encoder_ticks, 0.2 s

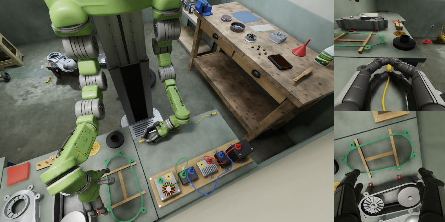R joints 13 23 55 41 118 155 117, 611 -301 160, 7 5 -100, 97 -23 6, 126, tips 18 -74 147, 18 74 147, -18 74 147, -18 -74 147. L joints -6 -31 59 61 98 -102 33, 404 -67 27, -1 -91 -41, -100 1 0, 0, tips 18 3 145, 18 -5 145, -18 -8 146, -18 8 146. Torso joints 682. Base. Camera 763 -110 830, -50 24 -83, 40 92 3
2193,2313,2675,2510,3395,3806,3377,126,18,-74,147,18,74,147,-18,74,147,-18,-74,147,1977,1690,2718,2747,3158,892,2421,0,18,3,145,18,-5,145,-18,-8,146,-18,8,146,682,0,0,2048

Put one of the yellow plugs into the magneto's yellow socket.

2193,2313,2675,2510,3395,3806,3377,126,18,-74,147,18,74,147,-18,74,147,-18,-74,147,1969,1692,2722,2765,3129,905,2400,0,18,-29,119,18,41,103,-18,41,102,-18,-41,102,682,0,0,2048
